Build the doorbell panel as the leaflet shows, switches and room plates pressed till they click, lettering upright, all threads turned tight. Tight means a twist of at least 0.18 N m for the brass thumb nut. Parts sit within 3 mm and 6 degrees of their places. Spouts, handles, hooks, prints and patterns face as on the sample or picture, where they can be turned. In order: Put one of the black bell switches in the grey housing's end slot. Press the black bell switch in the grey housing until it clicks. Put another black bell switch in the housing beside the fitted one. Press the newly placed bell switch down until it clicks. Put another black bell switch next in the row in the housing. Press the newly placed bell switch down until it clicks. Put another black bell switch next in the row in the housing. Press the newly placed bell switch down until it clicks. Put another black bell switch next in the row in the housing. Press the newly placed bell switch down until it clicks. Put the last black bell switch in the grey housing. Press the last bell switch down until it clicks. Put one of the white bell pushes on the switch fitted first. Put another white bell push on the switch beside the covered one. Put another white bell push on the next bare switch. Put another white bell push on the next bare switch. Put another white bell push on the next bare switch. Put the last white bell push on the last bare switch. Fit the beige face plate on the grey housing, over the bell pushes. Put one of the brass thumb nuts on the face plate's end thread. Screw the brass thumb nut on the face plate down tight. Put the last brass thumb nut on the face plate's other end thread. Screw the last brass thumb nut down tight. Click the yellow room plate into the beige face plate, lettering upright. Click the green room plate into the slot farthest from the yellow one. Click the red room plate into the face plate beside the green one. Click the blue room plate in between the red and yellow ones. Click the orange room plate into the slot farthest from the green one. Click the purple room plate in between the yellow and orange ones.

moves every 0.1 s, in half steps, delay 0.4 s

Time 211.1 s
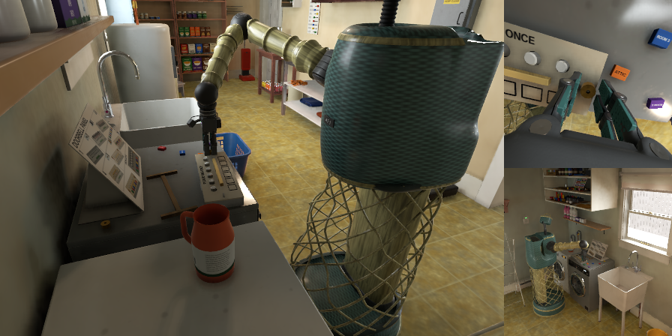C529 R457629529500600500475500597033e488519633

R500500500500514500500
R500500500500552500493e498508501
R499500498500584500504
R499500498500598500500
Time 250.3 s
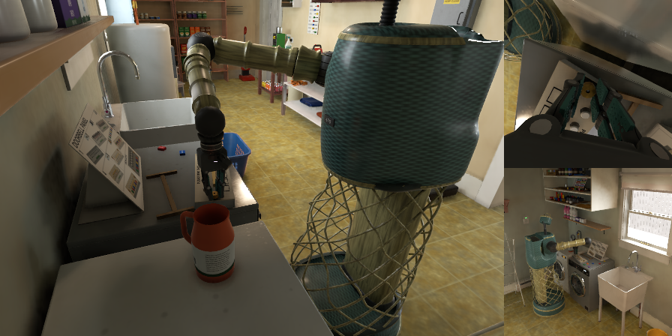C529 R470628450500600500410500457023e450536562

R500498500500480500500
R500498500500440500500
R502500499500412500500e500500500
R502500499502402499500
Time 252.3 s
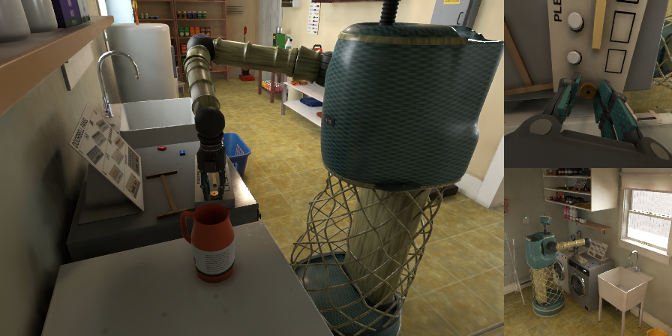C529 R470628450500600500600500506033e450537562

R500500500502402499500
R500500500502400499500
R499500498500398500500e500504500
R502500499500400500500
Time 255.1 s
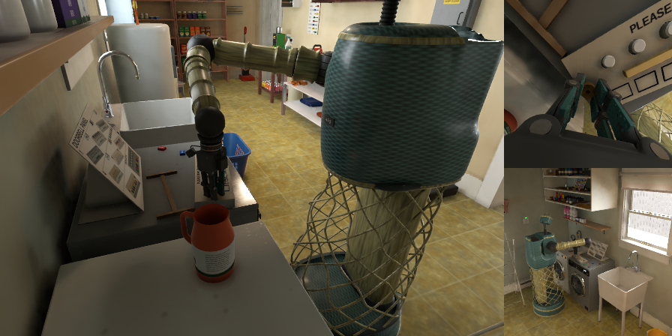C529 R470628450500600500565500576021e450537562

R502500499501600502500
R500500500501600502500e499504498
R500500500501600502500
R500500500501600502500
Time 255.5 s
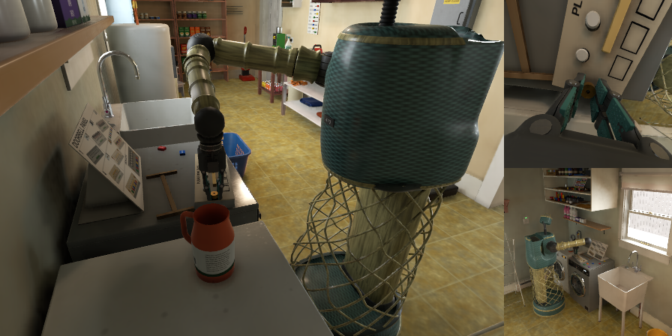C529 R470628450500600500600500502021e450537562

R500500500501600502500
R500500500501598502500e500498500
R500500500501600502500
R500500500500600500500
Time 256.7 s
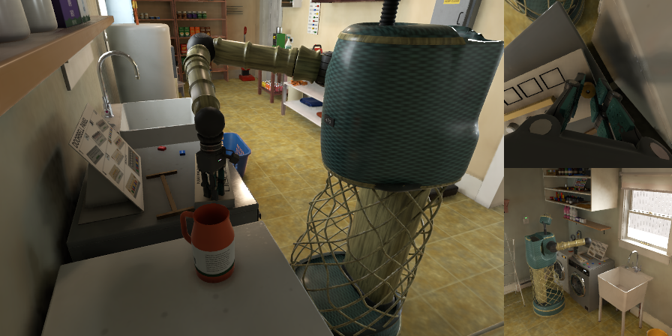C529 R470629450500600499444500417021e450536562

R500500500500502500500
hold
hold
R500500500500500500512
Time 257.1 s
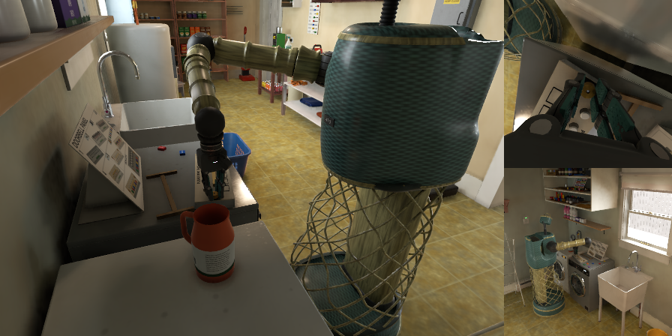C529 R470629450500600500410500456021e450536562

hold
hold
hold
R502500499500490500500
R502500499500454500500
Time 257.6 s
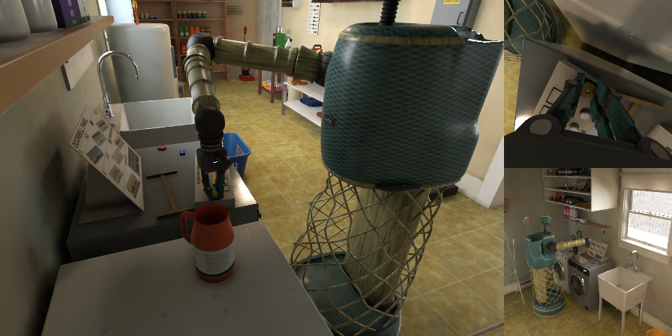C529 R470629450500600500410500456027e450536562

R500498500500418500500e500504500
R499498498500404500500
R500500500500402500500e500504500
R500500500500402500500
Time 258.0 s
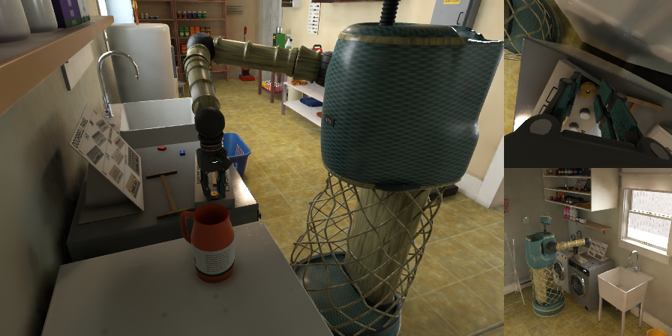C529 R470629450500600500414500449033e450535562

R500500500500400500500e500504500
R502500499500400500500
R502500499500400500500
R500500500500400500500e500502500
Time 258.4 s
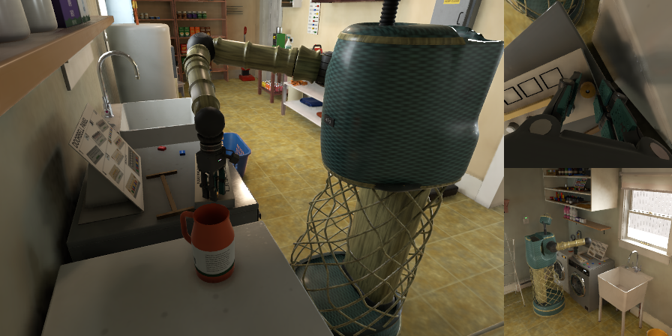C529 R470628450500600500460500408033e450536562

R500500500500402500500
R500500500500400500500e500502500
R501498497500400500500
R502500499500400500500e500502500
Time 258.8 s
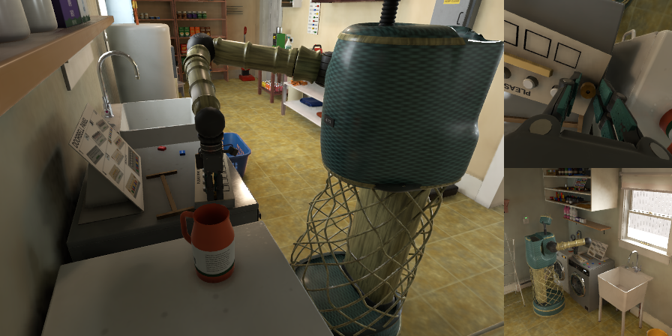C529 R470629450500600500534500406033e450536562

R500500500500400500500
R500500500502402499500e499506503
R500498500502400499500
R500500500500400500500
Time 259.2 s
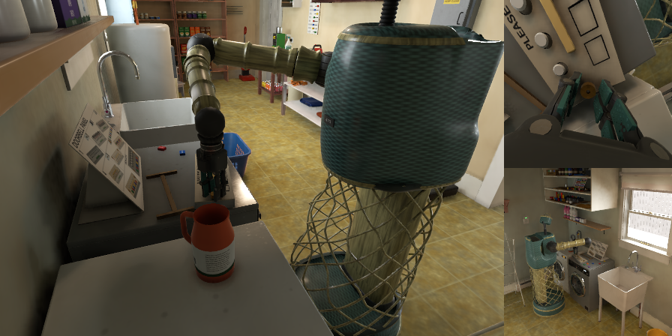C529 R470629450500600500589500455033e450536562

R499500498500402500500e499504503
R502500499500400500500
R502500499500400500500
R500498500500400500500e501500502
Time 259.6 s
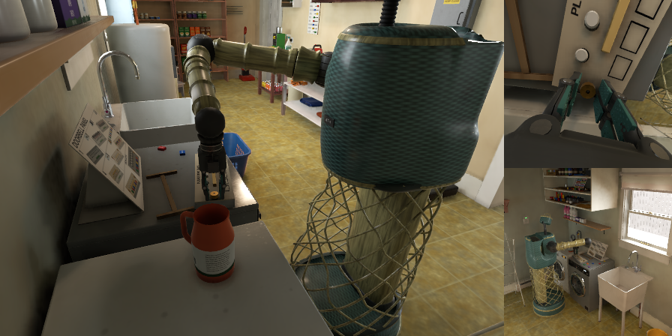C529 R470628450500600500592500538033e450537562

R500498500500400500500
R500500500502400499500
R500500500502402499500e499502498
R501500497500402500500
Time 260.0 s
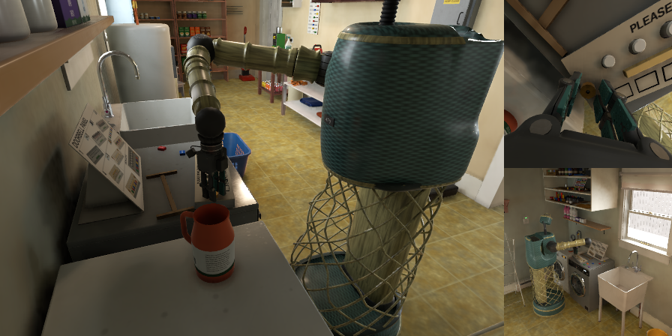C529 R470629450500600500550500587033e450537562

R500500500500402500500
R500500500500430500500e500502500
R502500499500472500500
hold
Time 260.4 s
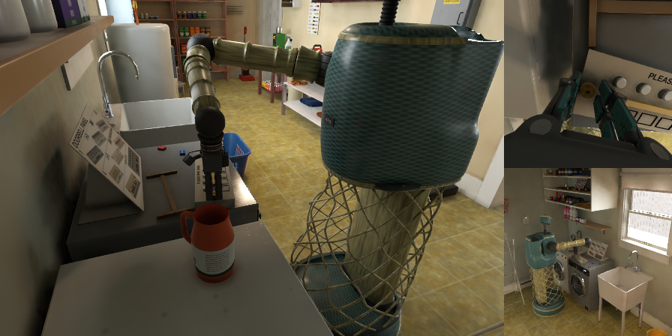C529 R470629450500600500467500594033e450537562

hold
R500500500500500500484
hold
hold
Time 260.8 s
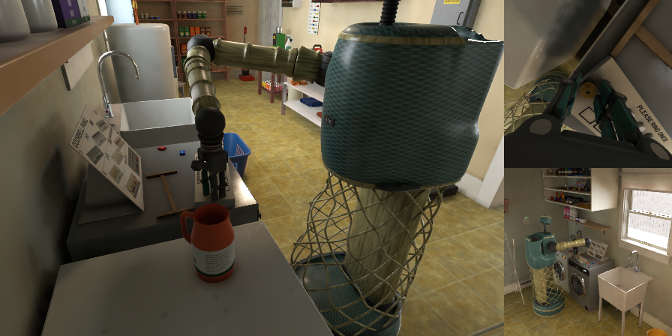C529 R470629450500600500432500574033e450537562

hold
R500500500500502500500
R500500500500530500495
R500500500500570500500
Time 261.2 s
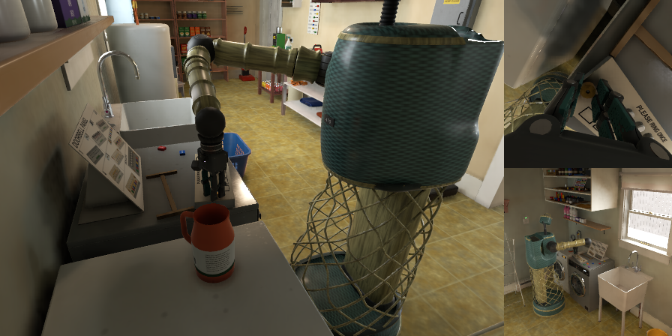C529 R470629450500600500432500573021e450537562

R500500500500594500500e500502500
R500500500500600500500
R500500500500600500500
R502500499500600500500e500500500
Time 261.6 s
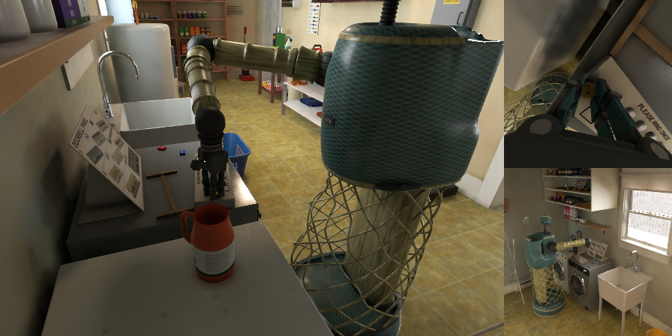C529 R470629450500600500439500579021e450537562

R502500499500600500500
R500500500500600500500e500502500
R500500500500598500500
R500500500500600500500e500502500
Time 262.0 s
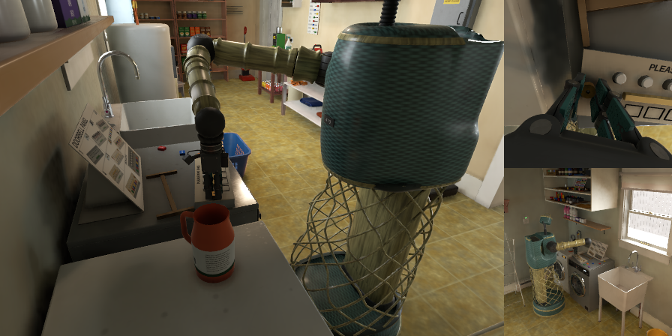C529 R470629450500600500508500600021e450537562

R500500500500602500500
R500500500501602502500e499502498
R500500500501600502500
R500500500500600500500
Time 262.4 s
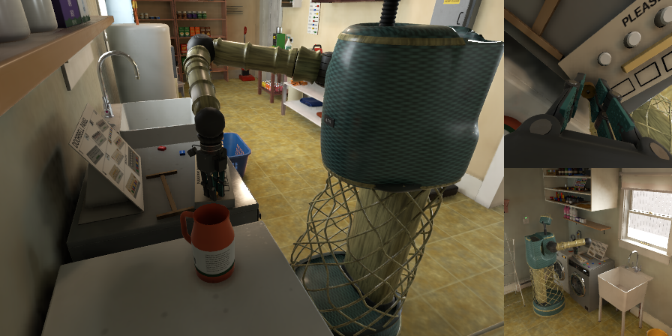C529 R470629450500600500580500560021e450537562

R502500499500600500500e500500500
R502500499501600502500
R500500500501600502500e500500500
R499500498501600502500
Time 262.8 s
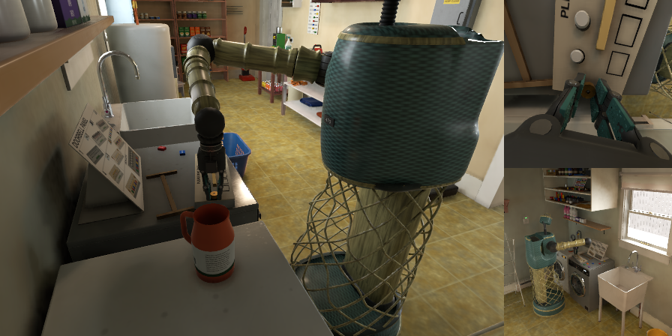C529 R470629450500600500599500488021e450537562

R499500498501600502500
R500500500500482500500e500502500
hold
hold
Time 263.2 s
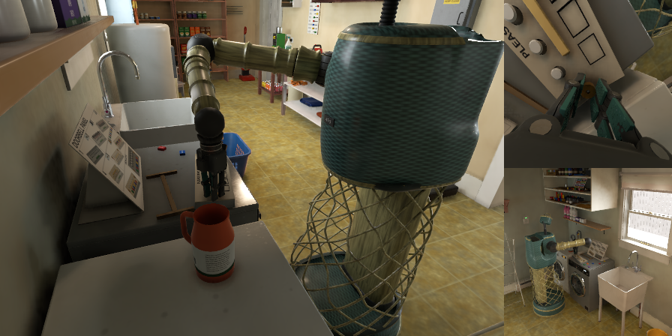C529 R470629450501600500571500429021e450537562

hold
hold
R500502500500500500490
R500506500500502500500
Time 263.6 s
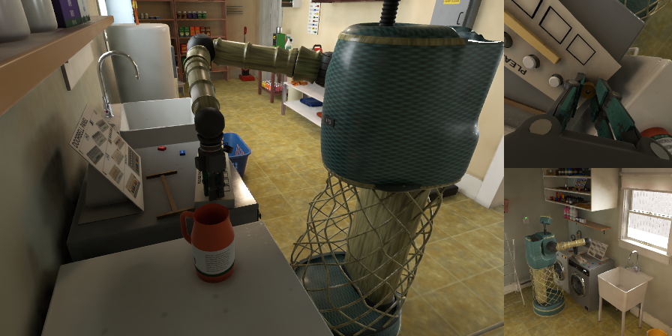C529 R470629450500600500560500420021e450537562

R500506500500510500500
R500506500500518500500
R500506500500524500500
R500506500500524500500
R500506500500520500500
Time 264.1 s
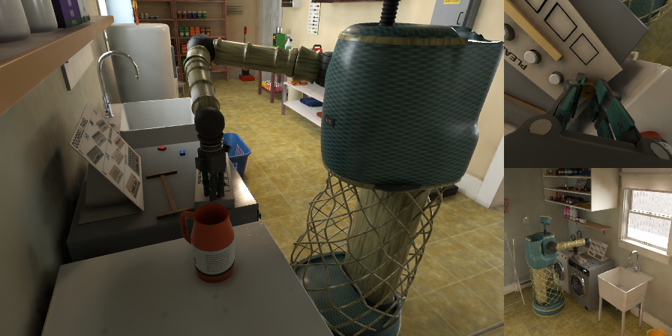C529 R470629450500600500562500421021e450537562

R500506500500514500500
R500506500500512500500
R502506499500510500500
R502506499500510500500
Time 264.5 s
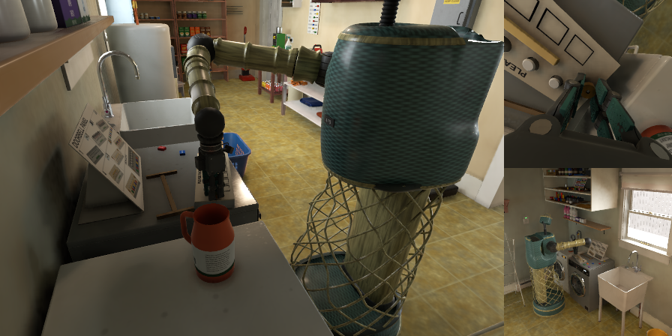C529 R470629450500600500551500414021e450537562

R500506500499510498500
R500506500499510498500
R500506500500512500500
R500506500500512500500
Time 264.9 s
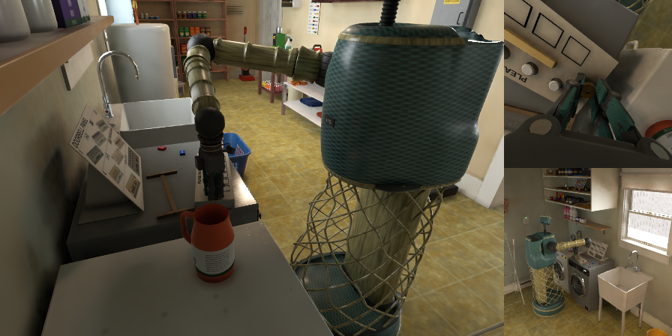C529 R470629450500600500544500410021e450537562

R500500500500500500500
R500500500500496500500
hold
hold
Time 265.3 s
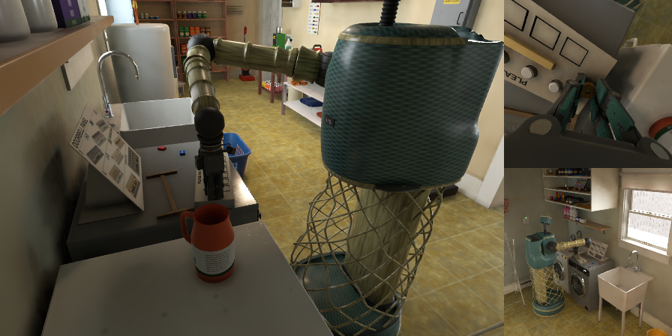C529 R470629450500600500539500408021e450537562

hold
R499502498500502500500
R499502498500506500500
R500502500500510500500
R502502499500512500500
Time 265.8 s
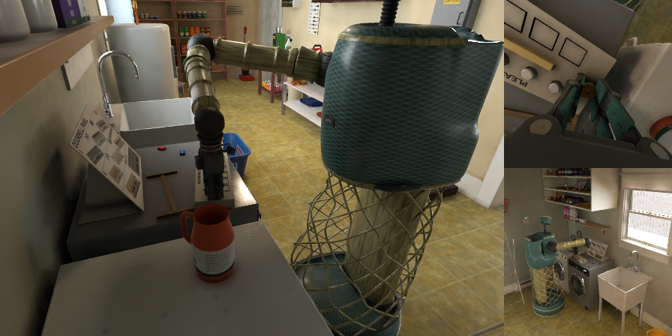C529 R470629450500600500539500408020e450536562

hold
R500502500500504500500
R500502500
R500502500500504500500
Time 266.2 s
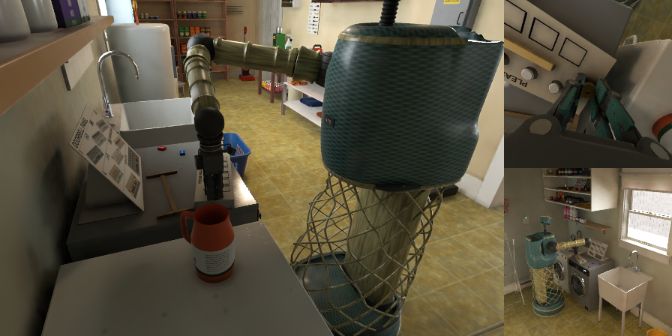C529 R470629450500600500535499406020e450536562

hold
R500502500500506500500
hold
hold
hold
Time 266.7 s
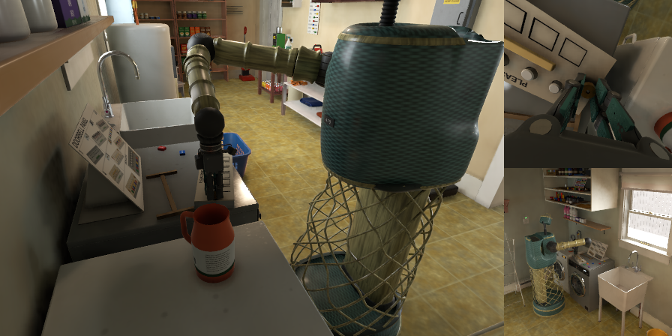C529 R470629450500600500532499405020e450536562

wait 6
R502502499500500500512
hold
hold
hold
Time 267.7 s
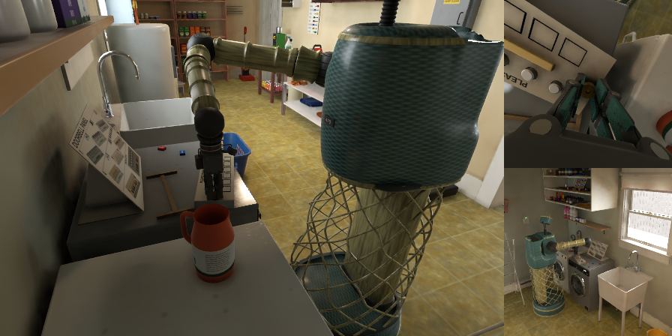C529 R470629450500600500530499405020e450536562

R500490500
R500474500
R489460510
R468452531500504500500
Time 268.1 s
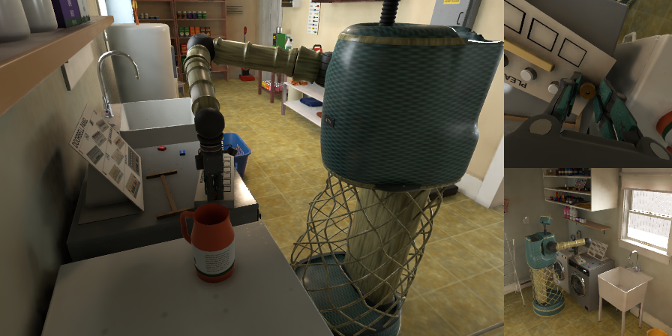C529 R470629450500600500530499405033e450536562

R449460557500508500500e515488573
R436482580499510498500e521502590
R431498592499512498500e526506599
R433500598499514498500e531508601
